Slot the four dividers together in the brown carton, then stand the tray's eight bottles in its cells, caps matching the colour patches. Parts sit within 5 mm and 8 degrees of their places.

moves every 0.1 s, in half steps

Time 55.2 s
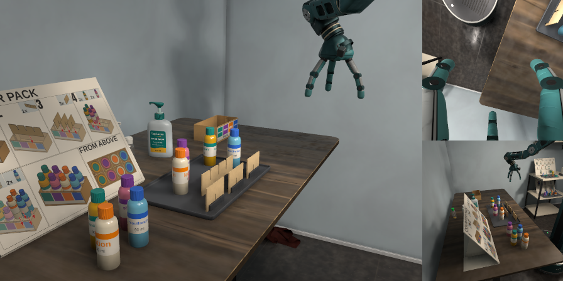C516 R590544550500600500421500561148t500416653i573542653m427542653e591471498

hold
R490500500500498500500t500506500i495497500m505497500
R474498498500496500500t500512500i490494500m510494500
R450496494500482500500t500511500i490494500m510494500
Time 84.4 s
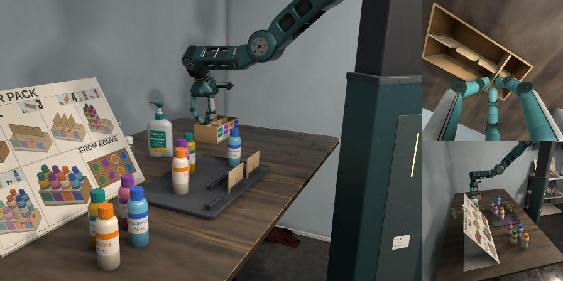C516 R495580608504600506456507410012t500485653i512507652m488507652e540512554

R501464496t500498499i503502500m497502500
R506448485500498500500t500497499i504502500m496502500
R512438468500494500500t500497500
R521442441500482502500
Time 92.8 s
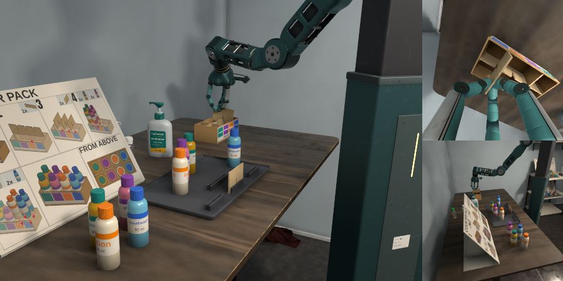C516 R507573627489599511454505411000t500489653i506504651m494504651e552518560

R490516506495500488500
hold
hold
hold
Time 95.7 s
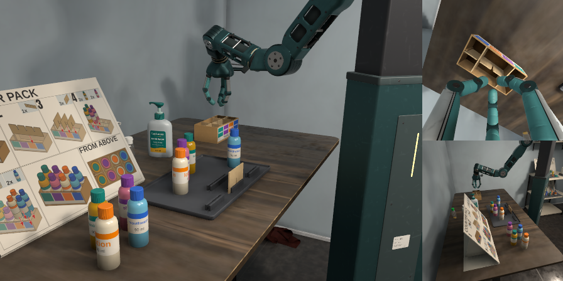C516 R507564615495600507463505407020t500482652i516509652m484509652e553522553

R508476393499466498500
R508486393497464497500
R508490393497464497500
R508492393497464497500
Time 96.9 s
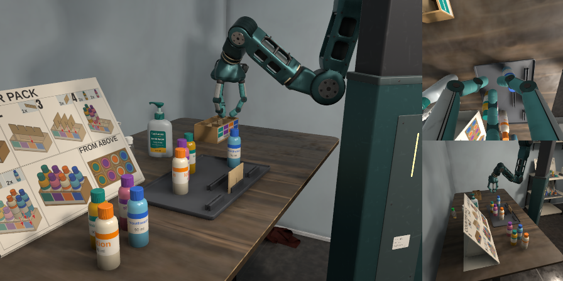C516 R511559540497600501546503411020t500482652i516509652m484509652e577537522

R506502392497464497500
R506504392499464498500
R506506392498464500500
R506510392499466498500
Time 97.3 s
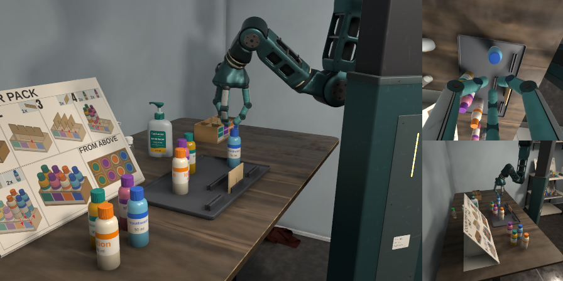C516 R513560520498600501565502424020t500482652i516509652m484509652e581537519

R506512392499464498500
R506516394499464498500
R505522396499466498500
R506532402498472500500
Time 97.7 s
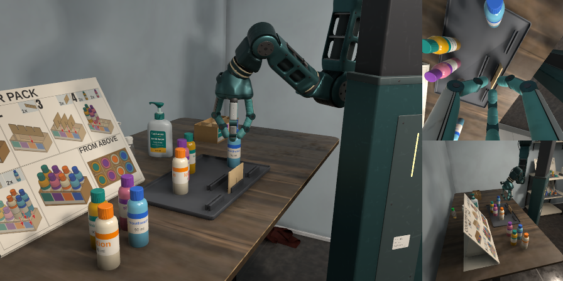C516 R514565494500600501585501447020t500482652i516509652m484509652e580537515

R505542415498478500500
R504542443498486500500
R501536471
R500522492
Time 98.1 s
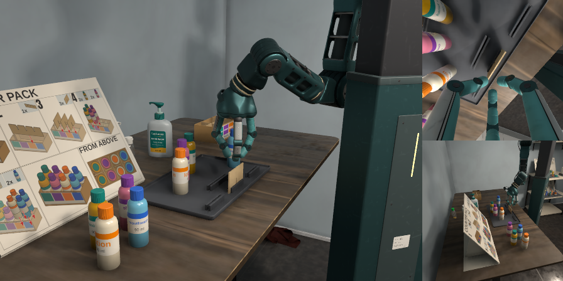C516 R515573483500600501589500454020t500482652i516509652m484509652e580537513

R500508500498500500500
hold
hold
R500510500
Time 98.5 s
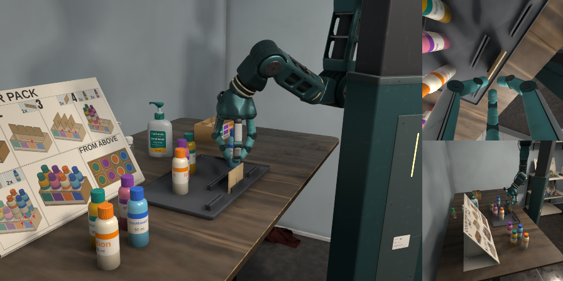C516 R515573483500600500589500454020t500482652i516509652m484509652e581537513

R498520500
R500532500
R500540500t500502500i498499500m501499500
R500536500t500504500i496498500m503498500
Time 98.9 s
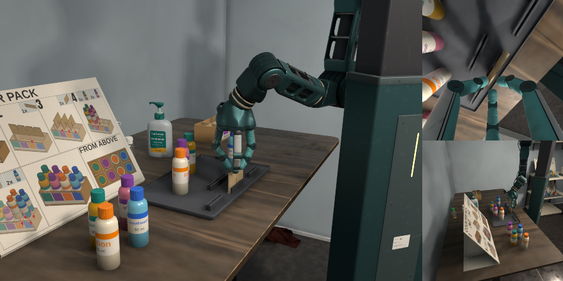C516 R515580483500600500589500454020t500482652i516509652m484509652e582537514

R500526500t500504500
R500514500t500504500i496498500m503498500
R500506500t500504500i496498500m503498500
Rt500504500i496498500m503498500
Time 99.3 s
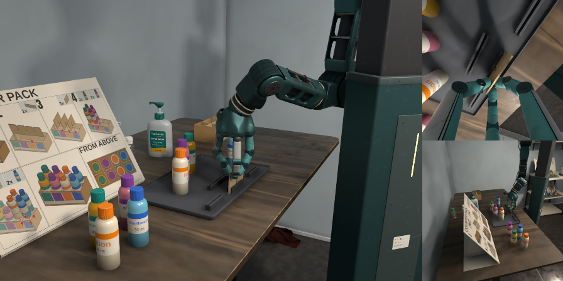C516 R515584483500600500589500454009t500488652i511506652m488507652e583537514

Rt500504500i496498500m503498500
Rt500499500i499500500m504498500
Rt500499500m504498500
Rm504497500
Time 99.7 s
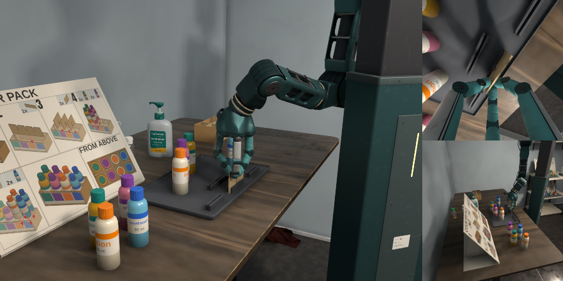C516 R515584483500600500589500454006t500487653i510506653m491505653e583537514

Rt500502499i498499499m501500499
R500496500t500506497i493496496m505497496
R500482500t500510495i489493493m509494493
R500462502t500512494i487493492m512493492
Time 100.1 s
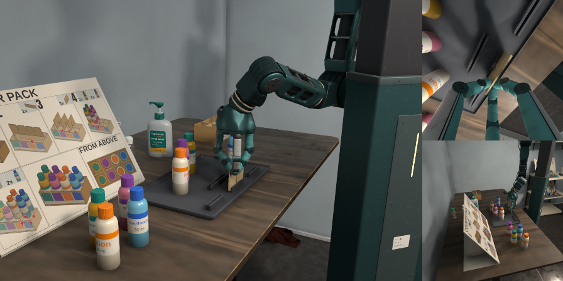C516 R515581483500600500589500454002t500489652i507504651m493504651e582537514

R498436508i489494493m511493493
R497416520500502500500i490494494
R494410540500510500500i490494494
R493416560500518500500i489493493
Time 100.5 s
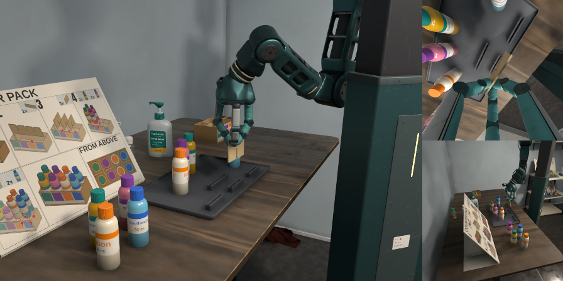C516 R514563490499600499586500450001t500489652i507504651m494504651e579537513

R491430578500526500500
R490444590500534500500
R490458598500536500500
R489468604500536502500
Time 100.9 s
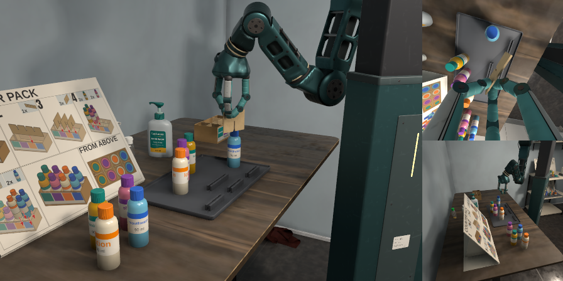C516 R513552507499600498574500432001t500489652i506504651m494504651e574536514

R488476606500536502500
R489482609500538500500
R488488608502538500500
R488494608501536502500
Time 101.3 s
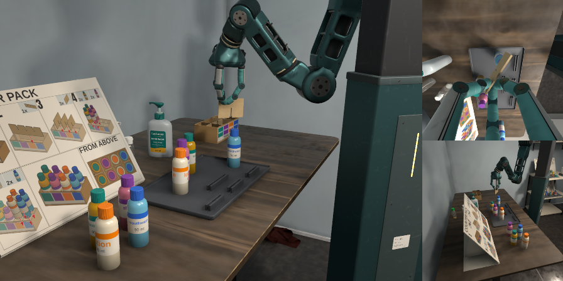C516 R510548531497600498552499415001t500489652i506504651m494504651e569535520

R488498608501536502500
R488498608501536502500
R488500606501536502500
R488500608501536502500
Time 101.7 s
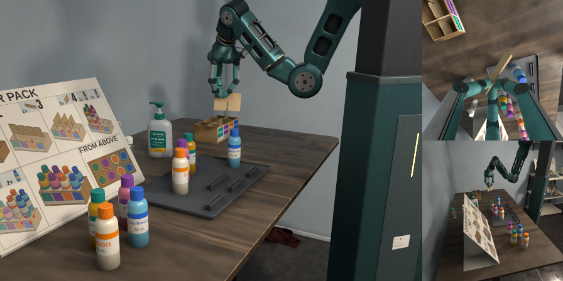C516 R508548557495600498523500403001t500489652i506504651m494504651e564533527

R488500608501536502500
R488502608501536502500
R488504606502536500500
R488506608501538502500
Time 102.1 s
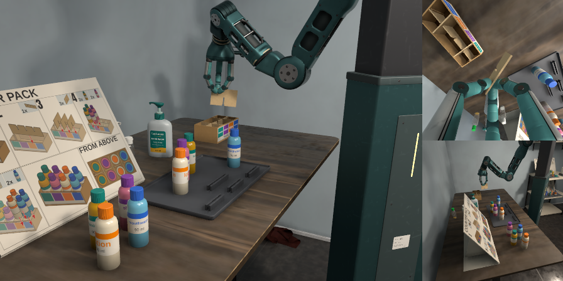C516 R505548581494600500496500400001t500489652i506504651m494504651e557529538

R488510606501538502500
R488514606503536503500
R489520604503536503500
R489530600501534502500
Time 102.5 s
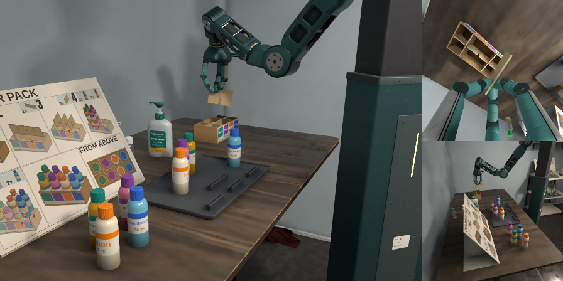C516 R503552605492600502469500405001t500489652i506504651m494504651e551522550

R490546588502530500500
R490558572504524501500
R493554544504514501500
R498542516
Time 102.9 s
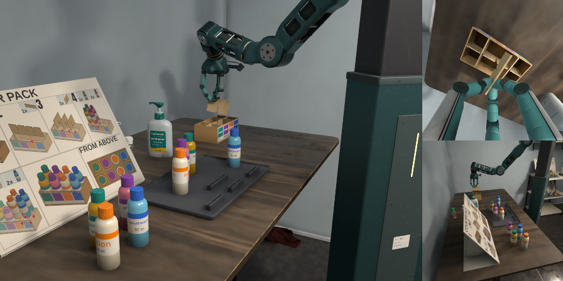C516 R502563618493600504455501411001t500489652i506504651m494504651e548516558

R500524502
hold
hold
R498500500
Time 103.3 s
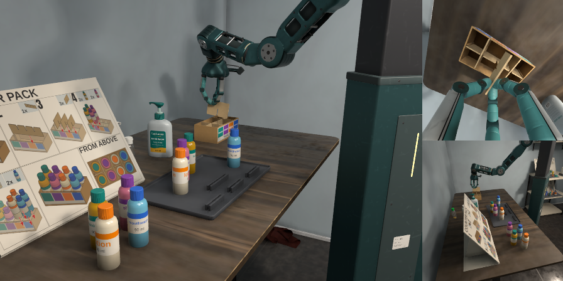C516 R502565618493600505455501411001t500489652i506504651m494504651e548516558

hold
R500502500
R499510498502502499500
R499518498505502495500
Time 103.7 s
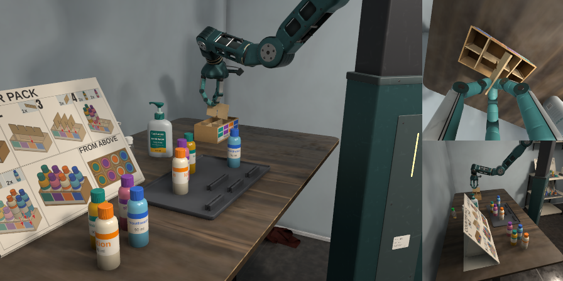C516 R501567618494600506454503411001t500489652i506504651m494504651e548516557

R498520500505502497500
R498518500
R502512499
R507508498
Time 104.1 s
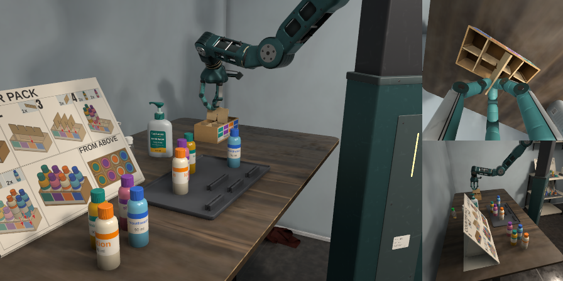C516 R501570618495600508454504411001t500489652i506504651m494504651e548517557

R507508498500500498500
R500514500499500496500
R491522504494500490500
R488524507493500488500
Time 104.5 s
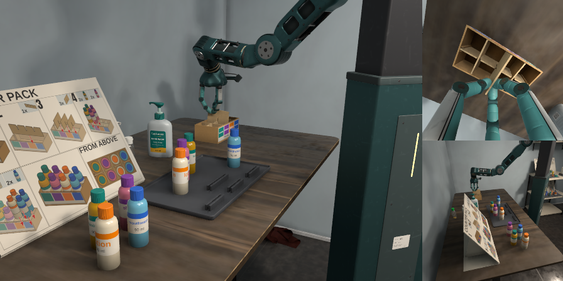C516 R501574618500600505454504411001t500489652i506504651m494504651e546515558

R491516504494500490500
hold
hold
hold
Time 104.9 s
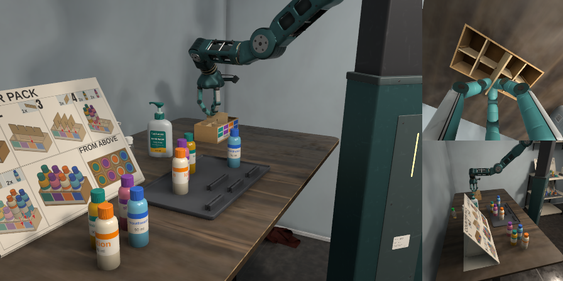C516 R500575618503600503454504411001t500489652i506504651m494504651e542510560

hold
R500514500500500498500
R500526502499500496500
R498530501499500496500
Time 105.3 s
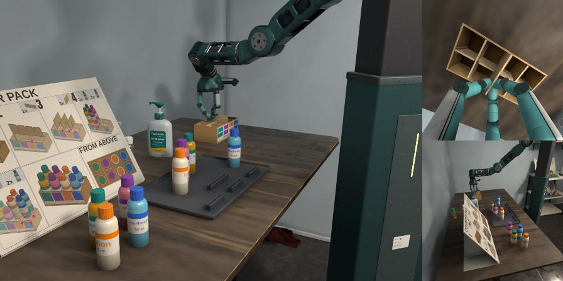C516 R500579618505600503454505411001t500489652i506504651m494504651e541509561

R498526501t500508496i492495495m509495495
R500518500t500503499i497498499m503498499
Rt500499500i501500500m499500500
Rt500499500i501501500m499501500
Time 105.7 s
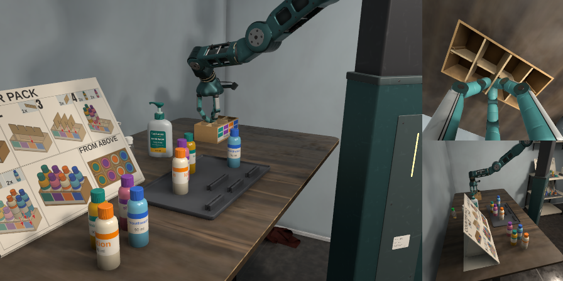C516 R500582618505600503454505411003t500487653i507504651m493504651e539506562

Rt500499499i502501499m498501499
Rt500499499
R500498500
R500492500
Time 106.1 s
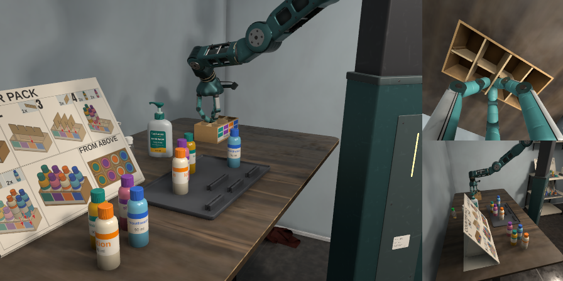C516 R500582618505600503454505411006t500486652i509505650m491505650e539506562

R500488498
R500492498
hold
hold
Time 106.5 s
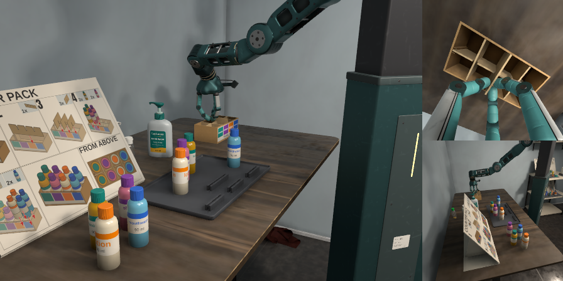C516 R500580618505600503454505411007t500486652i509505650m491505650e540507562

hold
hold
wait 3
Rt500497500i502501500m498501500
hold
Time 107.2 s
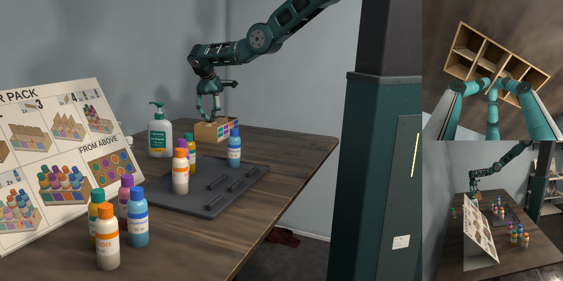C516 R500580618505600503454505411007t500485652i509505650m491505650e540507562

Rt500498500i504502501m496502501
Rt500500501i504502502m496502502
Rt500500501
Ri503501501m497501501
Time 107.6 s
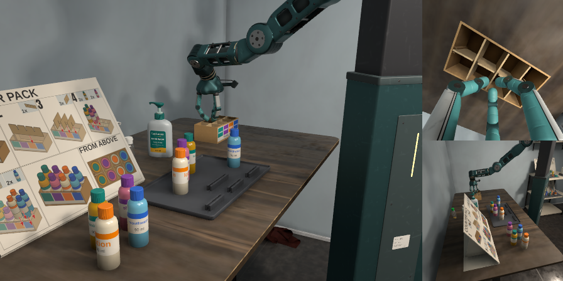C516 R500580618505600503454505411015t500483652i513508652m487508652e540507562

hold
hold
R499488489
R496478476500498500500
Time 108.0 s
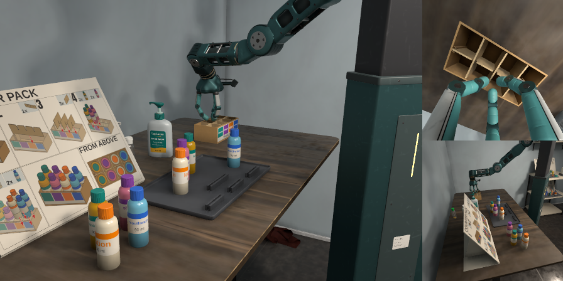C516 R500578617505600503454505411017t500483653i515508652m485508652e540508561

R494474449500490500500
R492472426500482500500t500497500i502501500m497501500
R490472409498476501500t500492500i507504500m493504500
R487474404498470501500t500490500i509505500m491505500
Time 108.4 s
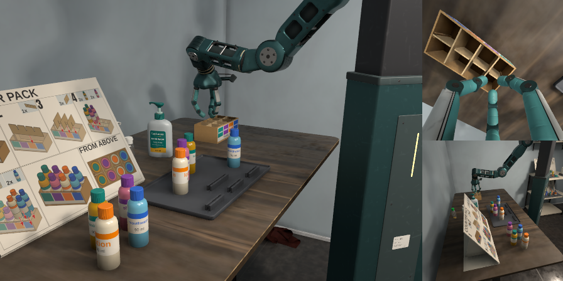C516 R498572600504600503468504405026t500478653i518510652m482511652e546519550

R487478402498468501500
R487482402498468500500
R486482400498468500500
R486482400498468501500
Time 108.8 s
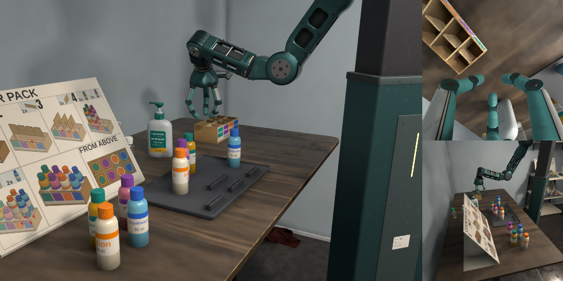C516 R494568578502600504492504400038t500473653i524514652m476514652e551526538

R485484402498468501500
R487484402496468501500
R487484402496466501500
R488486400498466500500
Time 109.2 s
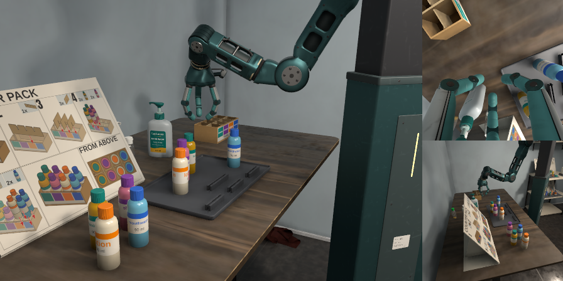C516 R492565559501600502514502401038t500473653i524514652m476514652e555529528

R485486402498468500500
R486486400496468501500
R485486402496468501500
R487486402498470500500
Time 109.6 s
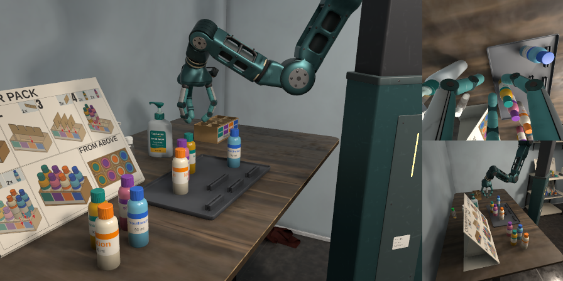C516 R488562535500600501541501409038t500473653i524514652m476514652e556530521

R486486406498472500500
R486488414498476501500
R489492436498486500500
R494496457
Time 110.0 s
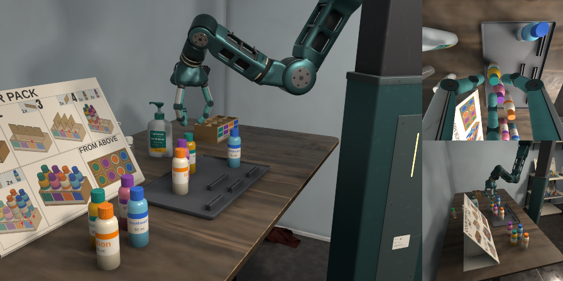C516 R485559518500600501553501415038t500473653i524514652m476514652e554529514

R497498479
R500498494498500501500
hold
R501500502
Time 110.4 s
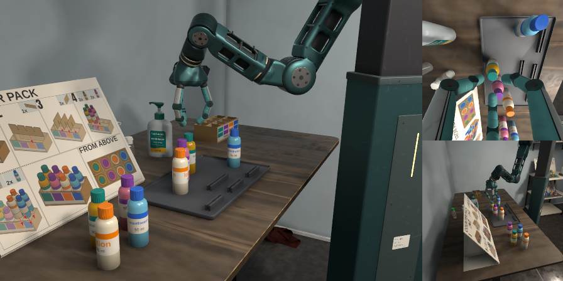C516 R485559516500600500553500415038t500473653i524514652m476514652e554529513

hold
hold
R500510500
R500522500
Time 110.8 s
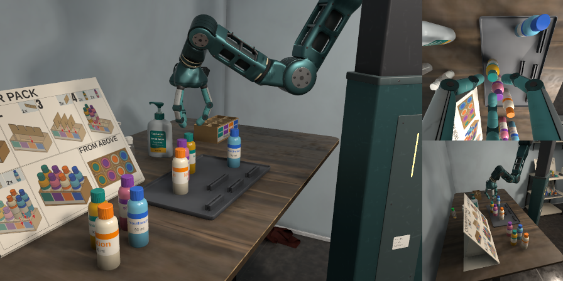C516 R485561516500600500553500415038t500473653i524514652m476514652e554529514

R500534500
R500542500t500503500i498499500m502499500
R500538500t500506500i496498500m504498500
R500526500
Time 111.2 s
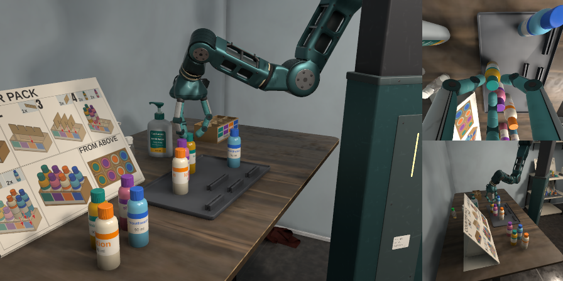C516 R485568516500600500553500415034t500475653i522513652m478513652e556530514

R500514500t500506500i496498500m504498500
Rt500505500i496498500m504498500
Rt500505500i496498500m504498500
Rt500506500i496498500m504498500
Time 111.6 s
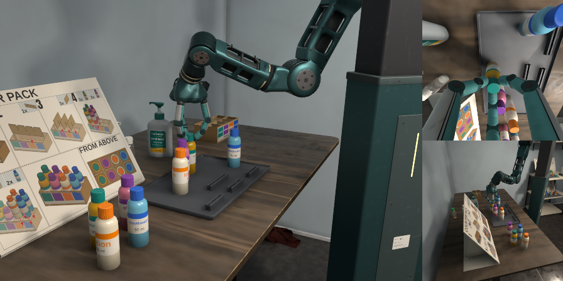C516 R485570516500600500553500415023t500482653i518510652m482510652e557530514

Rt500501500i496498500m504498500
Rt500503499i497498499m503498499
R500498502t500507496i492495495m508495495
R501488511t500511494i487493493m513493493
R502472525t500512494i487492492m514492492
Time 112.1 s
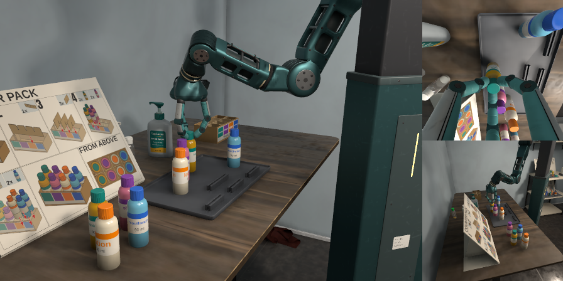C516 R485569517500600500553500415019t500484652i516509652m483510652e557530514

R505462555t500511495i487493493
R506460582500502498500t500510495
R508464599
R507468605500502500500
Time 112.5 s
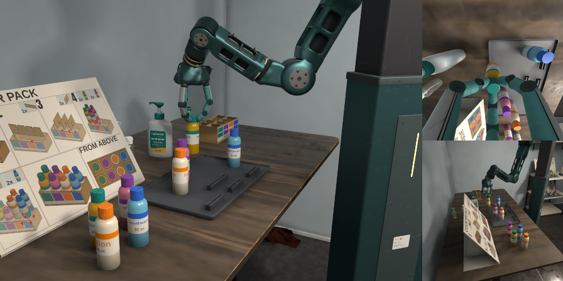C516 R487560536501600500553499415019t500484652i516509652m484509652e556530520

R508474607500504500500
R510478610
R510480610500502500500
R510484610500502500500
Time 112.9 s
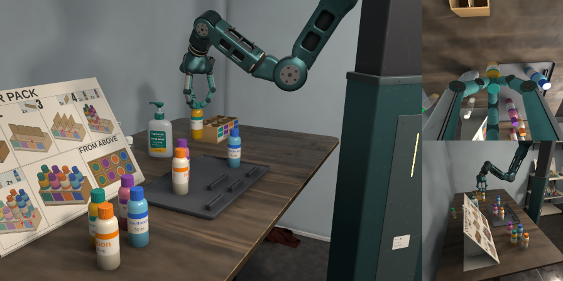C516 R489555560501600499551499414019t500484652i516509652m484509652e554529530

R508486609500504500500
R510488610
R508490609500502500500
R510492610500502500500
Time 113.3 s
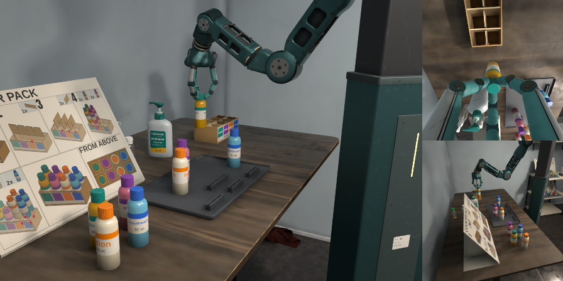C516 R491553584501600498549498413019t500484652i516509652m484509652e552525541

R508494607500504500500
R508496599
R506496574
R504496549
